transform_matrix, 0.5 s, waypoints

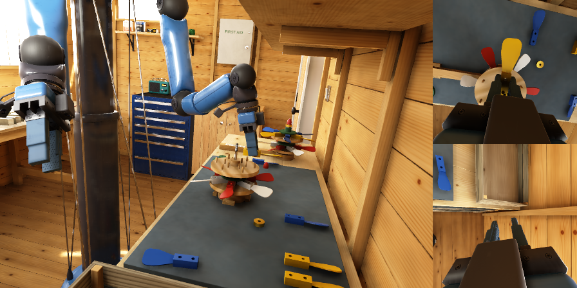R 505 -371 255, 64 -23 -73, 52 -57 64, 30. L 528 188 180, 21 12 -97, 50 -86 0, 19. Base. Camera 1003 -512 432, -64 72 -27, 73 68 8
right matrix: 0.567 0.518 0.640 0.505 0.786 -0.573 -0.233 -0.371 0.246 0.635 -0.732 0.255; gripper: 0.030
left matrix: 0.839 0.503 0.208 0.528 0.487 -0.864 0.124 0.188 0.243 -0.003 -0.970 0.180; gripper: 0.019
base: 0.000 0.000 0.000

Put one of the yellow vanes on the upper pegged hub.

right matrix: 0.567 0.518 0.640 0.506 0.786 -0.573 -0.233 -0.370 0.246 0.635 -0.732 0.255
left matrix: 0.840 0.503 0.205 0.528 0.489 -0.864 0.116 0.187 0.235 0.003 -0.972 0.173; gripper: 0.000
